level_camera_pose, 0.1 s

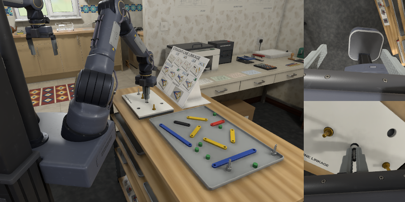R -40 476 1073, 0 100 0, 88 -1 -47, 7. L -534 209 1032, 0 100 0, 99 0 -14, 110. Base. Camera 536, -1 42 91, 100 2 0
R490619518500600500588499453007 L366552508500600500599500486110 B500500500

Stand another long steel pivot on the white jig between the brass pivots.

R490621518500600500588500453000
